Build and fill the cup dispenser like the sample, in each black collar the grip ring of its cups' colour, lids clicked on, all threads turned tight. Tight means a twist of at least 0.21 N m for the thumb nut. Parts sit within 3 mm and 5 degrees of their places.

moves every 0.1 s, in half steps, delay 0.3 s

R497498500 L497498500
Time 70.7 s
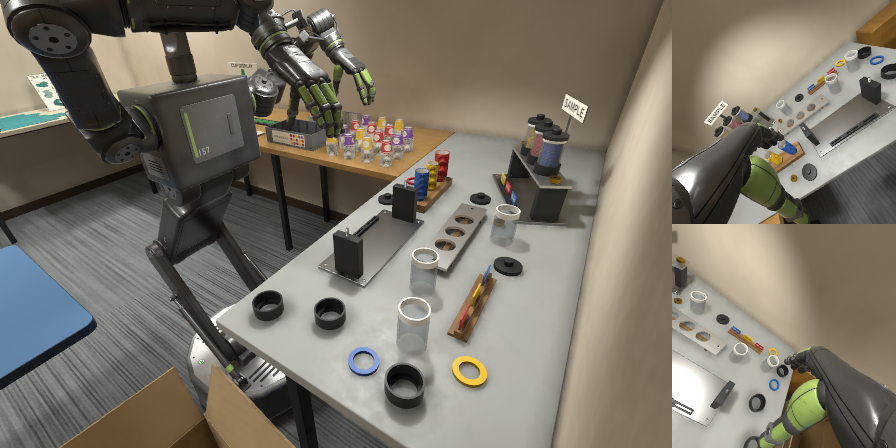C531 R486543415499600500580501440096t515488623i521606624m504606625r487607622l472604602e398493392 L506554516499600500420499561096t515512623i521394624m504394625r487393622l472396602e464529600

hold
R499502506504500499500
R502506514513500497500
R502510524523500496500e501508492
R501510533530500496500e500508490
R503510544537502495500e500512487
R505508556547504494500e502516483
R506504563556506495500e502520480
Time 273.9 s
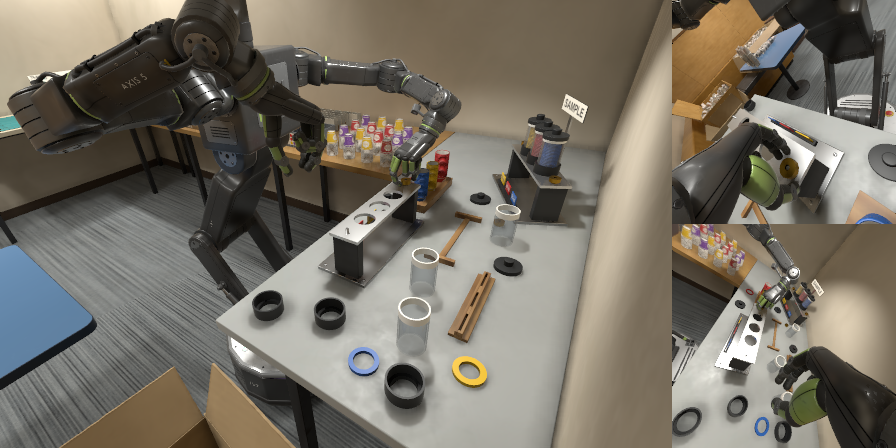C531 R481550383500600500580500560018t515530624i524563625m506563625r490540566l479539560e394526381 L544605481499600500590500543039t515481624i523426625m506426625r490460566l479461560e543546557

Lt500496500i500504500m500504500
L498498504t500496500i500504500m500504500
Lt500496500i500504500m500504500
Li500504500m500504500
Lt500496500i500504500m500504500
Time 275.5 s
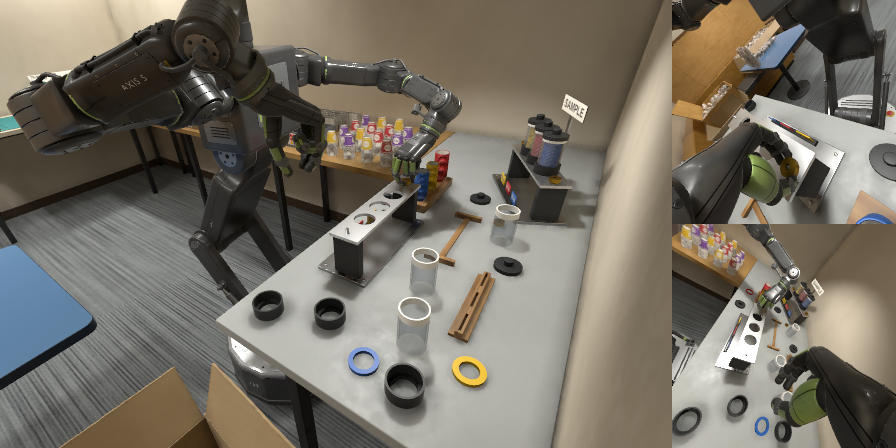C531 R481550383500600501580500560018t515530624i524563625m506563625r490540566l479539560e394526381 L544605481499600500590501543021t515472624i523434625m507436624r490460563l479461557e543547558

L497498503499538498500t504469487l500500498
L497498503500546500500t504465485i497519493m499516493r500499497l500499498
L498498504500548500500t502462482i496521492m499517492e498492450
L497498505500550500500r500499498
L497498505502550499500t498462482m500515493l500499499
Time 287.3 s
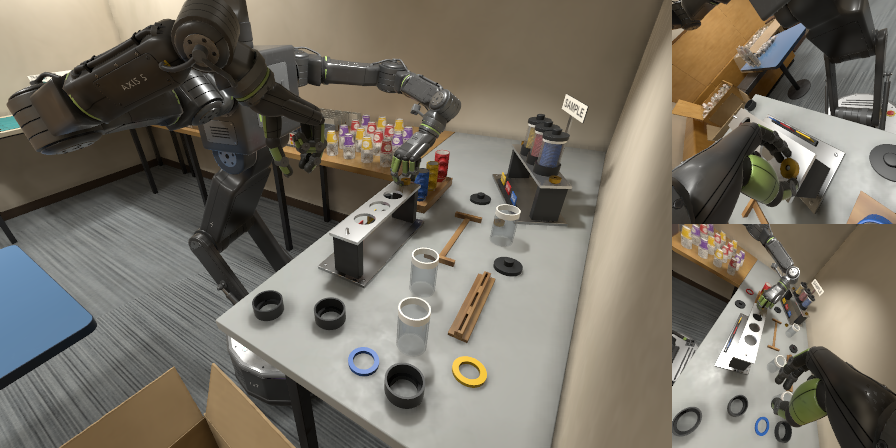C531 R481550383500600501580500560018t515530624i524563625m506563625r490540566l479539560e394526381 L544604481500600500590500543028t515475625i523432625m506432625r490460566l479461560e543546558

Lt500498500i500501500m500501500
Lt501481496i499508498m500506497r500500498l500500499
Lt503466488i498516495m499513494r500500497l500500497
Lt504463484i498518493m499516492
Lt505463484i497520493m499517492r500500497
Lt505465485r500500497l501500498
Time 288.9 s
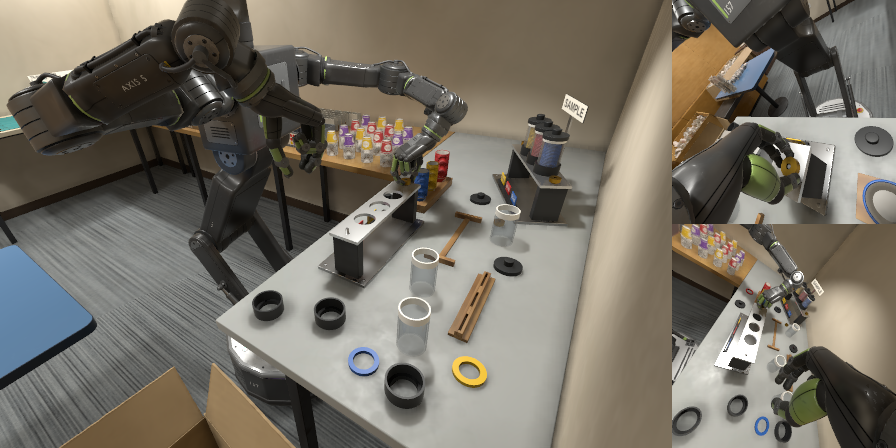C531 R481550383500600501580500560018t515530624i524563625m506563625r490540566l479539560e394526381 L544605480500600500600500508018t522471624i526436626m505440625r490460558l479460553e543546549

L498498510502552499500
L499496511502548499500t487461481m500511494e492488462
L500496513502532499500t483461481i498526490
hold
hold
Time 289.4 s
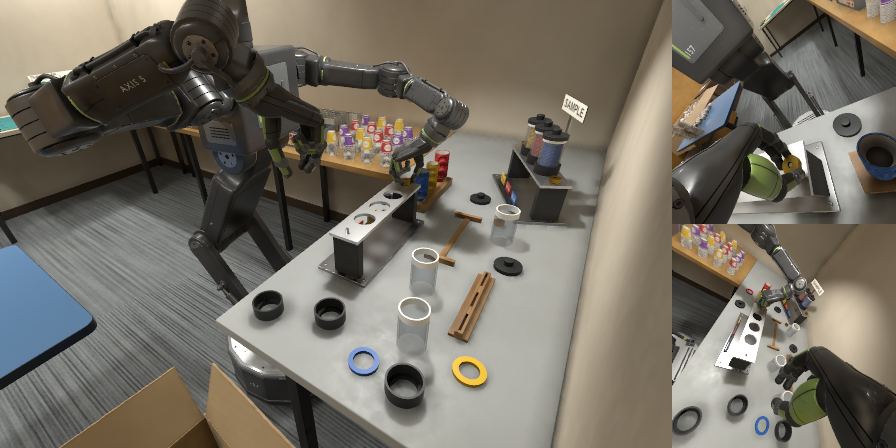C531 R481550383500600501580500560018t515530624i524563625m506563625r490540566l479539560e394525381 L543605479500600499592500461016t528470624i521433626m505445624r490457556l478458551e541545536

L500498513503502500500t490461480m501509494
Lt514475488i499525491m500510495
Lt512484492m499516492
Li500519492m497516492
Lt509496498i500512495m498510495r500501502l500501501
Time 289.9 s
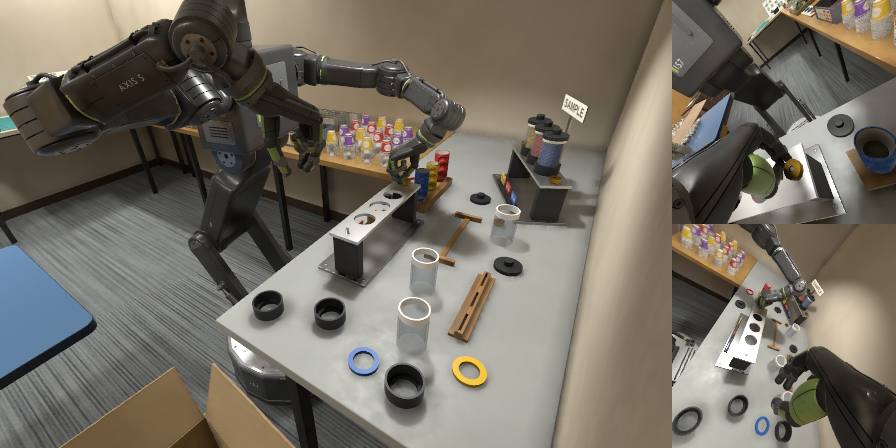C531 R480550383500600500580500560018t515530624i524563625m506563625r490540566l479539560e394525381 L542604481499600500590501456000t506447615i520440624m507443623r490457556l478458551e541545536

Lt508517506i501497499m502497499r500502506l501502505
Lt506531508i500487500m503486500r500503507l501501506
Lt506536509i501485501m501485501r500501507l501502507
Lt509540509i501487501
Lt513541507i501495500r500499503
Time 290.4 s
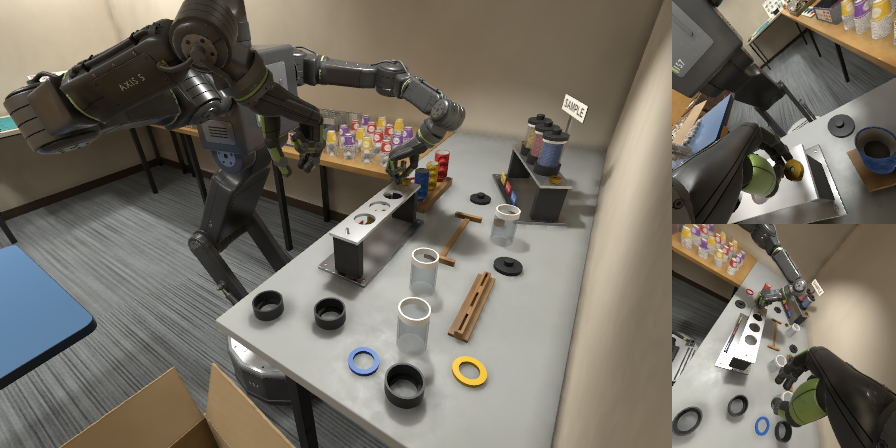C531 R480550383500600501580500560018t515530624i524563625m506563625r490540566l479539560e395525381 L542604480498600500590501455000t508448615i522438625m506440624r490459559l478460554e541545535

Lt514530502r500500502l500500501
Lt502502500i500501500
Lt497489500i500501500
Lt495486500
Lt497491500
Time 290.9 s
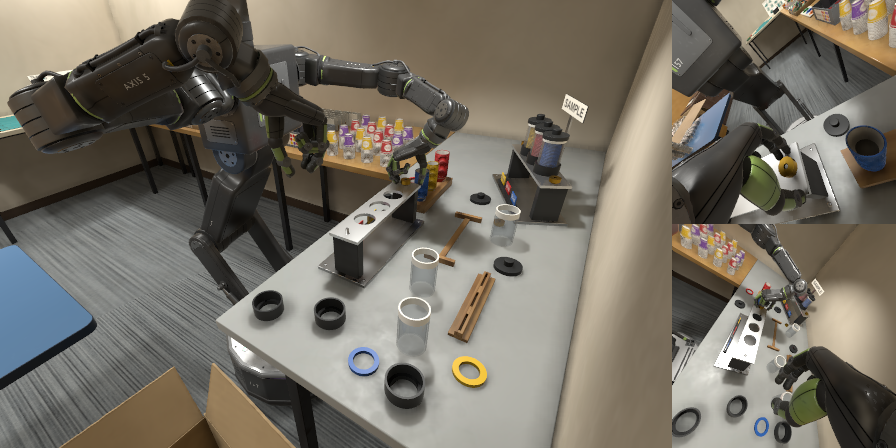C531 R482550383500600501580500560018t515530624i524563625m506563625r490540566l479539560e395525381 L544605481499600500590501456054t520495624i524425625m506426626r490460566l479461559e541545535

hold
hold
hold
hold
hold
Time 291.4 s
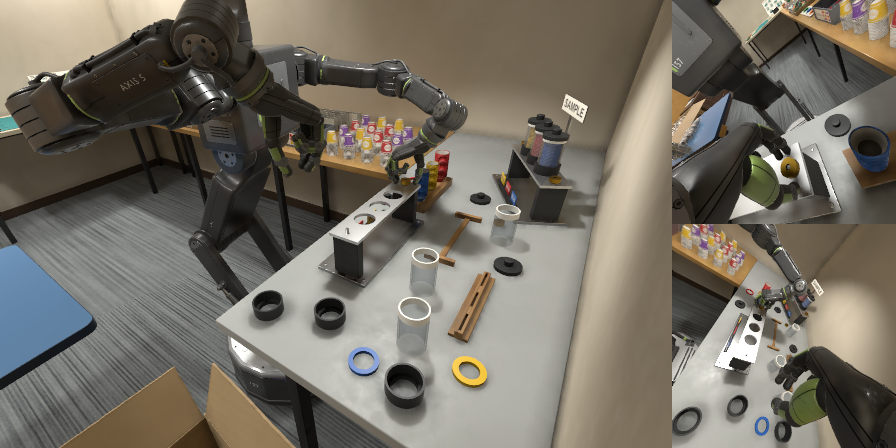C531 R481550383500600501580500560018t515530624i524563625m506563625r490540566l479539560e394525381 L544605481500600500590501456040t515481625i524426625m506426626r490460566l479461559e541544535

hold
L500498503500488500500
L500498503500478500500
L498498504500474500500
L498498504500474500500
L500498503499474498500
L500498503499470498500
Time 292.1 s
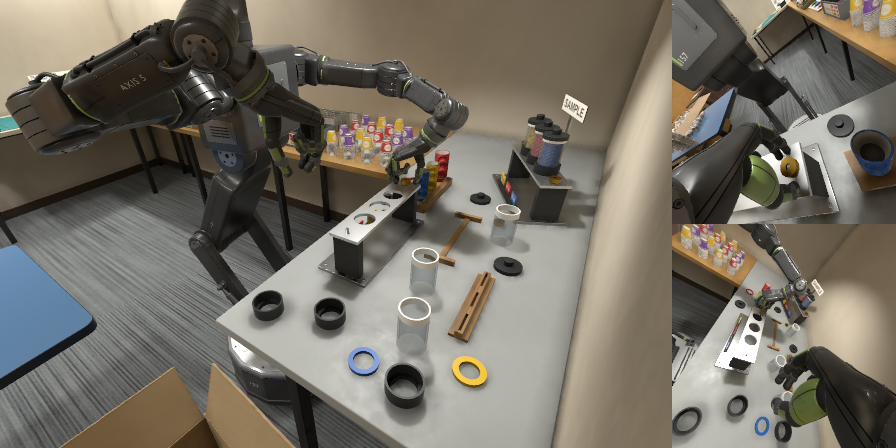C531 R481550383500600501580500560018t515530624i524563625m506563625r490540566l479539560e394525381 L544605481500600500593501463039t515481625i524426625m506426626r490460566l479461559e541545537

L500498503500450500500e506502539
L501498504498430501500
L501498504498422501500
L500498503500426500500e504500564
L500498503500454500500
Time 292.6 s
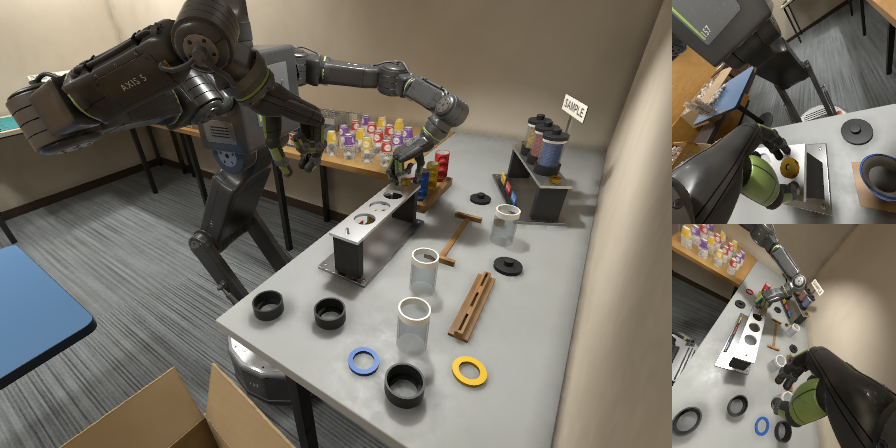C531 R481550383500600501580500560018t515530624i524563625m506563625r490540566l479539560e394525381 L544605481500600501600500494039t515481625i524426625m506426626r490460566l479461559e543546544

hold
hold
hold
Lt500495500i500505500m500506500
hold
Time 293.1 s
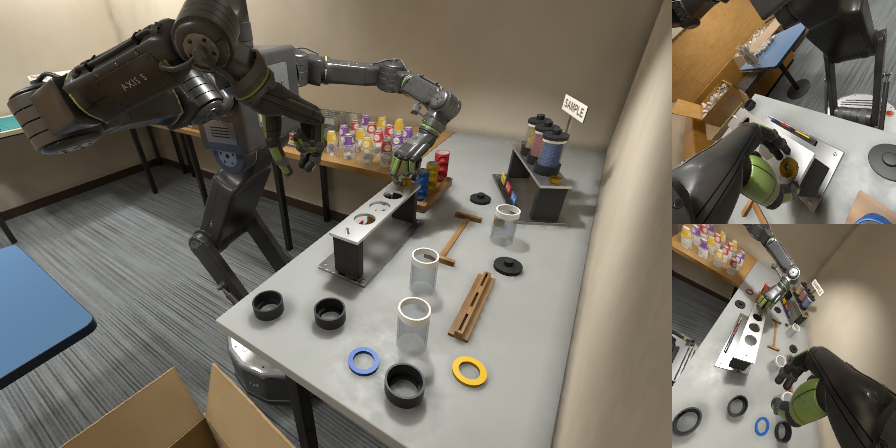C531 R481550383500600501580500560018t515530624i524563625m506563625r490540566l479539560e394526381 L544605481500600500590500543039t515481625i524426625m506426626r490460566l479461559e543546558

Li500505500m500506500
Lt500495500i500505500m500506500
Lt500495500i500505500m500506500
Lt500495500i500505500m500506500
Lt500493498i499503499m500504498
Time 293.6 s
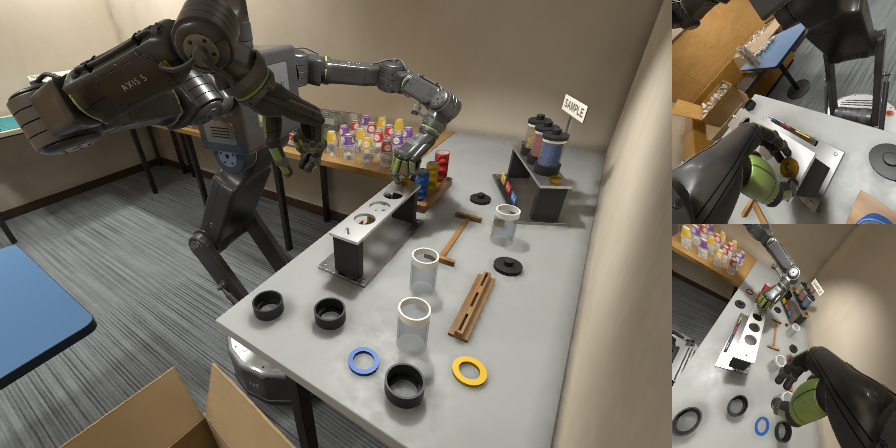C531 R481550383500600501580500560018t515530624i524563625m506563625r490540566l479539560e394526381 L544605481500600500590500543030t515476625i524431625m506432626r490460566l479461559e543546558

Lt502477493i498510497m500510495r500500498l500500498
Lt504463484i497517494m499517491r500500497
Lt505460481i497520493m499519490l501500497
Lt505460481i497521492m499520490r500500497
Lr500500497l501499497
hold
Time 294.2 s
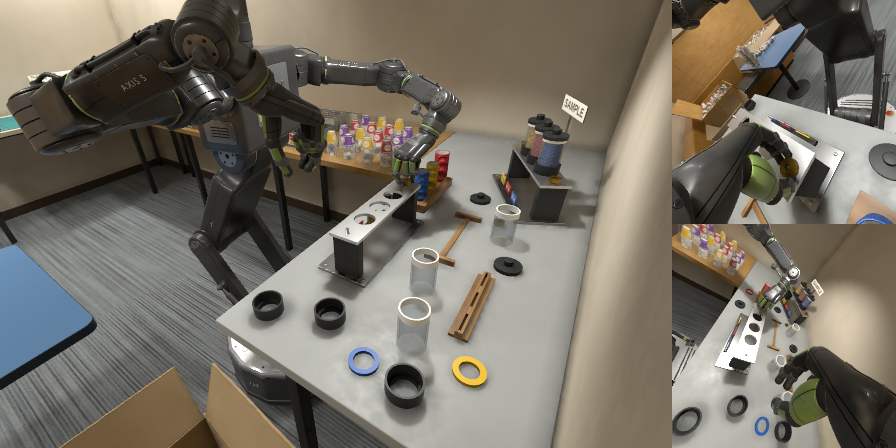C531 R481550383500600501580500560018t515530624i524563625m506563625r490540566l479539560e394526381 L544605481500600500590500543021t515472624i523434625m506436625r490460564l479461558e543546558

Lr500500497l500500498
L498496504500502500500r500500497l500500498
L498496504500520500500
L497498503500538500500
L497498503500546500500r499499498l500499498
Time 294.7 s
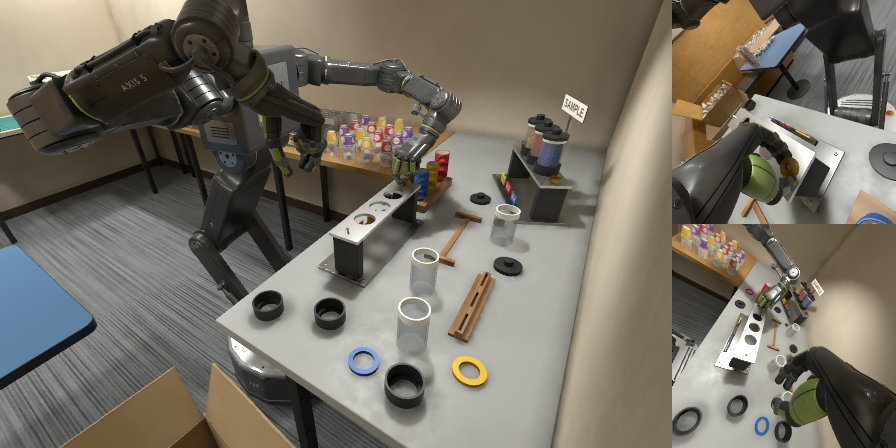C531 R481550383500600501580500560018t515530624i524563625m506563625r490540566l479539560e394526381 L544605481500600500590500543021t515471624i523435625m508437625r491460560l479460554e543546558

L497498505500550500500
L498496507500550500500
L498496507500550500500t497460481m498516492r500498499l500499499e494490453
L496496508500550500500
L498496510500550500500t492461481i499523492
